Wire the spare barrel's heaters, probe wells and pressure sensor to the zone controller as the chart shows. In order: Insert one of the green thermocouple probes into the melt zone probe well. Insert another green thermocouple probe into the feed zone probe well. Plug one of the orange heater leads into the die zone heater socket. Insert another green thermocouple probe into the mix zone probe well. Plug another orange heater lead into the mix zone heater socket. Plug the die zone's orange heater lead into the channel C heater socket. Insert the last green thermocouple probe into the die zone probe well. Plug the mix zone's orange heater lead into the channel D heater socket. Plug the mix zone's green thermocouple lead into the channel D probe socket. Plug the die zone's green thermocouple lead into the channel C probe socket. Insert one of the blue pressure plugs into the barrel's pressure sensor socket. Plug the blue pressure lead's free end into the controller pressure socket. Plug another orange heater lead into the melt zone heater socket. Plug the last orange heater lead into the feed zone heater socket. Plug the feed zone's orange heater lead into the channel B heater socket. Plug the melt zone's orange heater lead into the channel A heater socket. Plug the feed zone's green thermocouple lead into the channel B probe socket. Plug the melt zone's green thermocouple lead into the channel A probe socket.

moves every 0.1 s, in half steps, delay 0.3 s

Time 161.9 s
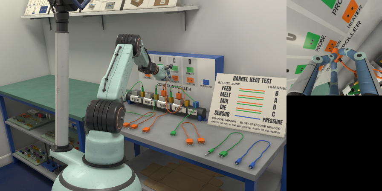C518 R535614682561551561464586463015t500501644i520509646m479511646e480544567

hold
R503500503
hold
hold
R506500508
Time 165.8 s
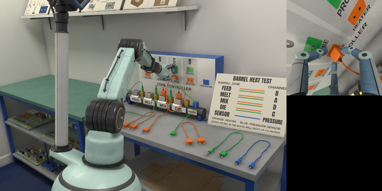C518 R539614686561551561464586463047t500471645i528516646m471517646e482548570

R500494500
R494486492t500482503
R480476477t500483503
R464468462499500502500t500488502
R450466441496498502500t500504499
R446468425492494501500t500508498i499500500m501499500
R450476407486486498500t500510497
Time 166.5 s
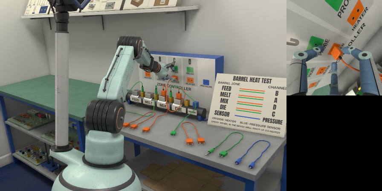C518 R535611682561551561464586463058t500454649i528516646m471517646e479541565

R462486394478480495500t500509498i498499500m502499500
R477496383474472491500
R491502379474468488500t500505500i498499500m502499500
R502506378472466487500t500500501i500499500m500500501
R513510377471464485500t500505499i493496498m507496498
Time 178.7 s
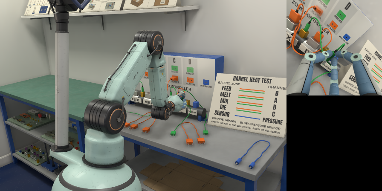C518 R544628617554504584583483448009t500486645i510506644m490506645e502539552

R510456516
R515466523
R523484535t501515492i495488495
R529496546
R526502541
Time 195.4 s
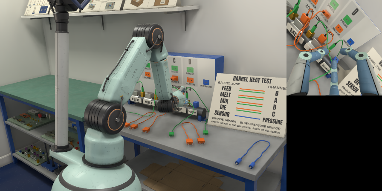C518 R545622619532514594592472473035t500474646i522513647m478513646e504530539

R527482515476444448500
R525486517475448447500
R523488520474450444500
R520490523474452441500
R515494526474454441500
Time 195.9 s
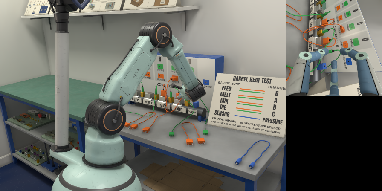C518 R550617622491527596575439524035t500474646i522513647m478513646e509530533

R512498529473456442500
R511506533473458442500
R508514536475462447500
R503518534481468457500
R499518528490480475500
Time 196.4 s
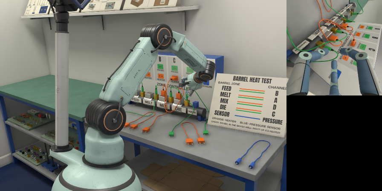C518 R554616627475559577516424563035t500474646i522513647m478513646e510532536

R498512517495490488500
R499506507
R499502502
hold
hold
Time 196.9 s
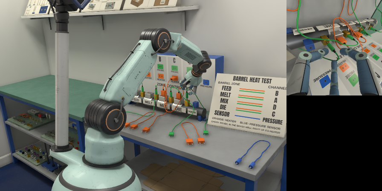C518 R555621635479577561475436573035t500474646i522513647m478513646e509537543

R498506506
R497512510500502503500t500505500i495497500m504498500
R495516512
R494514510t500505500i495497500m504498500
R496508507t500505500i495497500m504498500
Rt500505500i495497500m504498500
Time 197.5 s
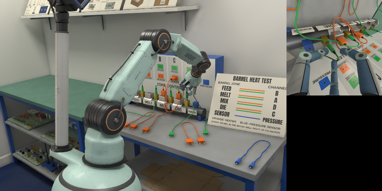C518 R555622636479576561477436573031t500477647i520512647m480512646e509538544

Rt500505500i495497499m504498500
Rt500505500i495497499m504498500
Rt500505500i495497500m504498500
Rt500505500m504498500
Rt500500499i496497500m504497500
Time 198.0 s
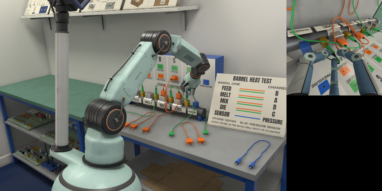C518 R554624638479576561477435573016t500485647i513508647m485508647e509539545

Rt500499500i495497500m505497500
Ri499499500m505497500
Rt500507498i492495495m508496496
Rt500519491i478488484m521489485
Rt500527483i467482471m531483472
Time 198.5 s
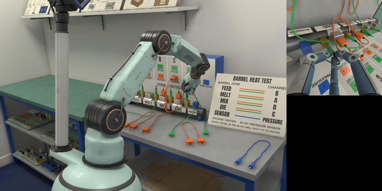C518 R554624637479576561477435573007t500487647i509505648m490505648e509539545

Rt500523485i469483473m530484474
Rt500516490i475487481m523489483
R499506502t500515491i477488482m522489484
R499514502t500498501i496499499m502500500
R499520502t500501500i493498497m505498498
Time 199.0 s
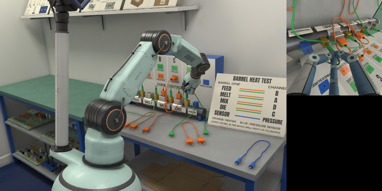C518 R554624637479576561477436573000t500494644i506502646m493502645e509539545

R497526503m506498497
R498530506
R498536506i492496496
R496540507
R495544509
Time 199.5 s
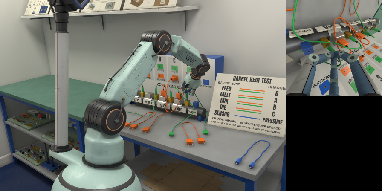C518 R554625637480576562477435572000t500493645i507504647m492504646e510539545

R495542509
R497534510496500502500m509493496
R497528510
R496510507
R498500506
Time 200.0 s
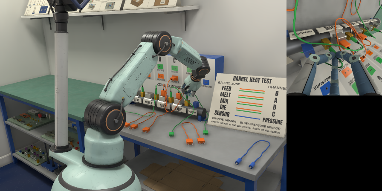C518 R554628636479575562477434572003t500494644i507507647m490506647e511541546

R498492506
R498492506t500503498i491495495
hold
hold
hold
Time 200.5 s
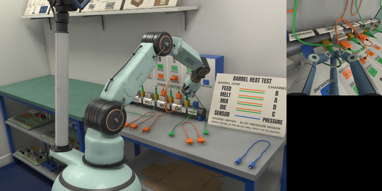C518 R554628637479576561477435573002t500491646i507502647m490502646e510540546

Rt500503499i492499497
Rt500499499i498502498m503502498
Rt500490501i508507500m494507500
Rt500484501i514511501m488511501
Rt500485501i515512501m487511501
R500500500t500492501i510507501m489508501
Rt500498500i504503500m492506500
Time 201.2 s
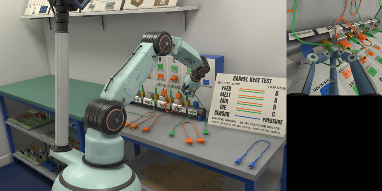C518 R554627637479576561477435573009t500485646i510504645m488504645e510540546

hold
Rm497503501
hold
hold
R502494494m500500501
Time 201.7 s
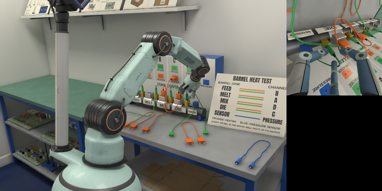C518 R554627637479576561477435573037t500475646i522513646m475515646e510540546

R505484485m501500500
R509468474
R511454462t500499500i501500500m501500500
R509450447500506500500m501499500
R504454437503512500500t500498500i501501500
R486466440505522497500t500499500i501501500
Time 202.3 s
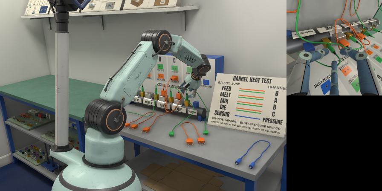C518 R555622633479576561477435573037t500475646i522513646m476515647e509536542

R469482447508530494500t500498500i502501500m499500500
R451494458508536488500
R442502466504540483500t500498500i502501500m498501500
R435508471497542476500
R434514472490540475500t500498500i502501500m498501500
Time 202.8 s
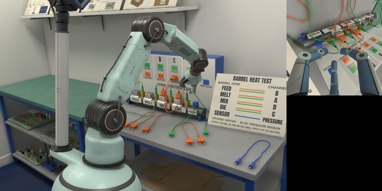C518 R554613620491574567487432572038t500473646i523514646m477514647e500523531

R441516476483534477500
R465512486485522487500
R487506497494510495500
hold
hold
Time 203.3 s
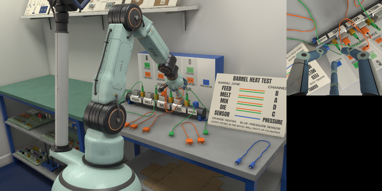C518 R537615611532574558501438578044t500470647i526515647m474515647e479511521

R500500500
hold
hold
hold
R500498506498504496500
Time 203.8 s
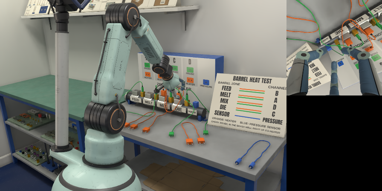C518 R537616611534575557502439579045t500470647i526515647m474515647e479511522

R497496510497510492500
R491498511492514488500
R482504503485518490500
R471512491480518493500
R463516482476516498500
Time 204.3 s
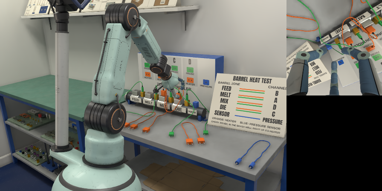C518 R536616613542574552504441581045t500470647i526515647m474515647e478511523

R462516480479512500500
R472512487485506503500
R490506494
hold
R500500500
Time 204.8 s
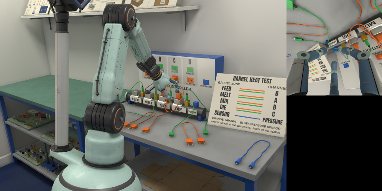C518 R528619608549581533512456589045t500470647i526515647m474515647e475511525

hold
R497500500497502500500t500498500i502501500m498501500
R481508497480514501500
R458518493459528505500t500498500
R446526493446536514500
R443530493441538526500
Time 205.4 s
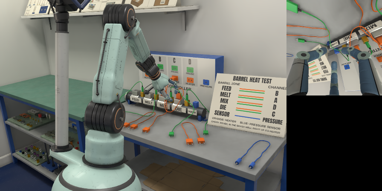C518 R527619608549582529514459590047t500469647i527516647m473516647e475512528

R444534494442536537500
R446534496445534545500
R451536495449532554500
R456540496452530559500
R460546495455526564500
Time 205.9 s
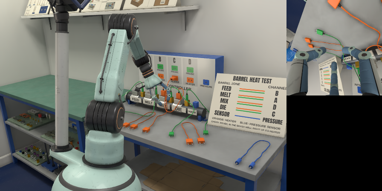C518 R513627604531591472546512588049t500467647i528516647m472516647e478527551

R464552493461522564500
R470562492466516555500
R474566491473510543500
R481556492482506527500
R490538494490502512500
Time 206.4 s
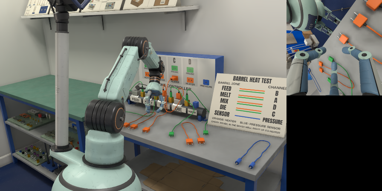C518 R501637602478576438543564563049t500467647i528516647m472516647e488549568

R495520496
R497508497
hold
hold
R498512499
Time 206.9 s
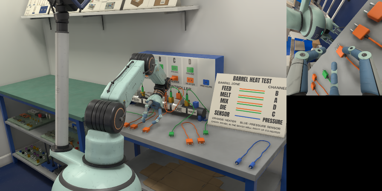C518 R495648600460559429529581551049t500467647i528516647m472516647e493567575

R495522496
R492528493
R491530492502500501500
R494526492
R495516493t500505500i496498500m505497500
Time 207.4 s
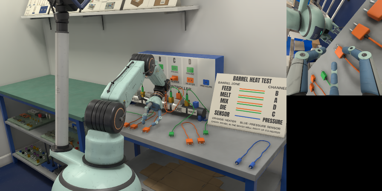C518 R495652600460559430529581551049t500467647i528516647m472516647e493568575

R498510496
R498506499t500505500i496498500m505497500
R500504500t500505500i496498500m505497500
R500504500t500505500i496498500m505497500
R500506500t500505500i496498500m505497499
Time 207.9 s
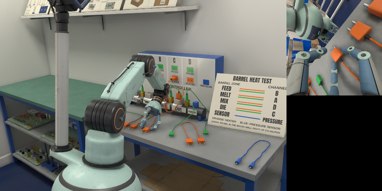C518 R493657598460559430529581551041t500472647i525514647m476514647e493569575

Rt500505500i500501500m501500499
Rt500505500i500501500
R500502500t500505500
Rt500505500
Rt500505500
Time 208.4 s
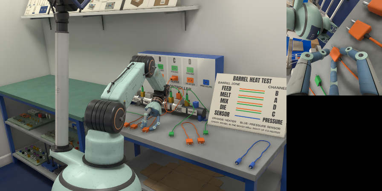C518 R493658598460559430529581551031t500479647i523512647m478510647e493570576

Rt500505500i500502500
Rt500505500
Rt500505500
Rt500505500
Rt500505500
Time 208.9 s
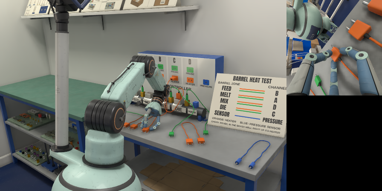C518 R493658598460559430529581551027t500486647i523511647m478511647e493570576

Ri499501500
R500502500t500502498i494499498m505498498
Rt500505496i490496496m510495496
Rt500508495i487494495m513494495
Rt500507496m513495495
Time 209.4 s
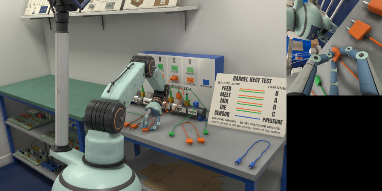C518 R493658598460559430529581551022t500493647i523511646m479511646e493570576

hold
Rt500505497
R500496500
R500492500
R500486500
R500482500t500504498i487496495
R500476500
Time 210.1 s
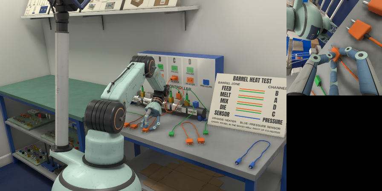C518 R493658598460559430529581551018t500496644i522510646m480510646e493569575

R500474500
R500484500m513496494
Rt500503498
hold
Rm513496495
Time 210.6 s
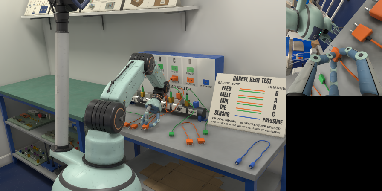C518 R493652598460559430529581551018t500496644i522510646m480510646e493566574

R500498500t500506497i484494493m517494493
R502482501503498497500t500513492i474488486m526489485
R505462504508492494500t500518488i468485480m532485479
R508438509519478490500i468485479
R511422512527464484500m532486478
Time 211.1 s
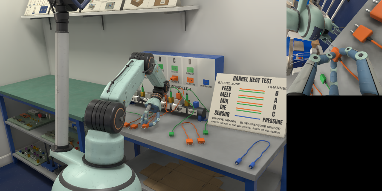C518 R493652598460559430529581551018t500496644i522510646m480510646e493566574

R516420519532452478500t500515490
R522428524535442475500i468486479
R526436528531436474500
R528442529526432475500
R529452533521430476500
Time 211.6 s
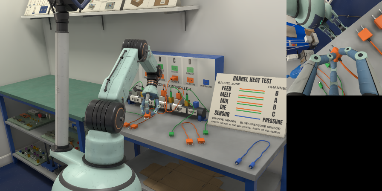C518 R498634602490578438520562576015t500498643i521509645m481509645e482542565

R532456533518428476500
R534462534512426476500
R537464537507426477500t500514491i467487479m533487478
R538470538502426476500
R540474540500426476500
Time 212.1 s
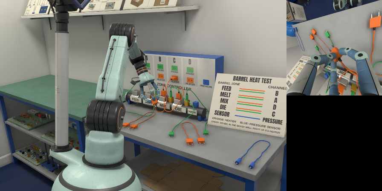C518 R507621611540585467477544587015t500498643i521509645m481509645e473527553

R541476541495426475500
R544478543491426474500
R546484545488428474500
R549486547485428474500
R552488550482430472500t500513492i466487478m534487477
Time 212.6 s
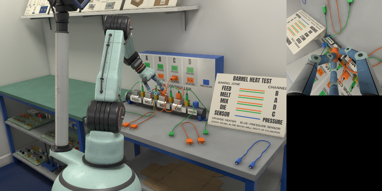C518 R519612623568573505436555554015t500498643i521510645m481509645e471520545

R554492554481432470500
R560498559478432468500
R564502563476434466500
R568510569478442468500
R571516571481452473500
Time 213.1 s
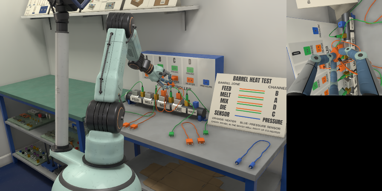C518 R531609636570561538433574504015t500498643i521510645m481509645e475519542

R566520567489468480500t500512493
R557520557496484486500
R541516541501494490500
R526512525
R514508512503500500500
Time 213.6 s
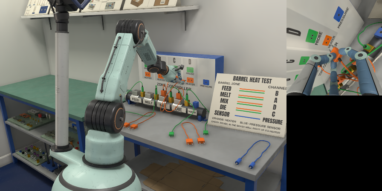C518 R549612656561553559463585462015t500498643i521510645m481509645e486530552

Rt500511493i465487477m535487476
hold
hold
R503500503
R506502505
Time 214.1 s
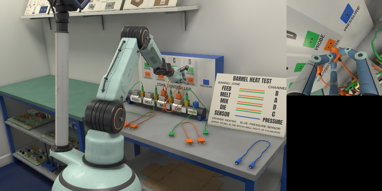C518 R554614661561551561466586462015t500498643i521510645m481509645e488534555

R509502508500500503500
R511502512t500510494i465487476m535488475
R511500512
R511500512499500502500
R508500509
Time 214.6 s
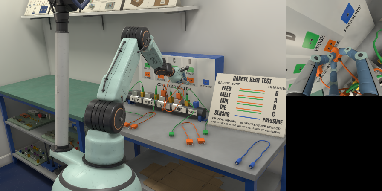C518 R555614662560552561465586462015t500498643i521510645m481509645e489535556

R506500505
R503500503
hold
Rt500509495m535488476
hold
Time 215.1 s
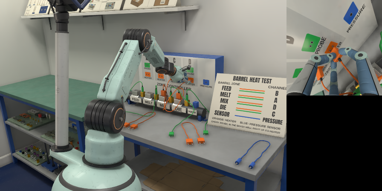C518 R557614665560553561464585462015t500498644i521510645m481509645e490537557

R503500503
R508500507
R511502512
R515504516
R517504517
R517502517t500508496i465487477m535488476
R518504518
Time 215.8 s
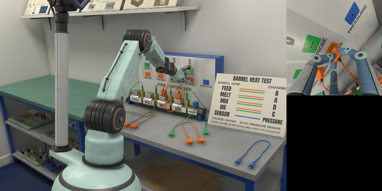C518 R558614666560553561464585462015t500498644i521510645m481509645e491539559

hold
R509504511t500517487i470484481m530484480
R508504507
R503504503
hold
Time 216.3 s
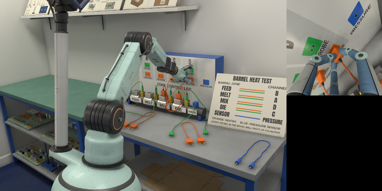C518 R560614667560553560464585462015t500499643i521511645m481510645e491540560

R503504503
hold
hold
R502502501
R501502498t500515489i469486481
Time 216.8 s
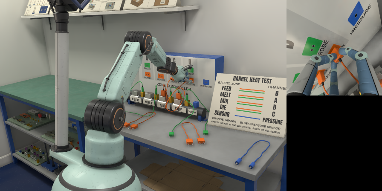C518 R560614667560552561464585462014t500500642i521510645m481510645e491540559

hold
R502502501t500512492i475489487m524488486
Rt500504498i491496497m509496497
Rt500499500i501500500m499501500
Rt500497500i503501500m498502500
Rt500496500i504502500m497502500
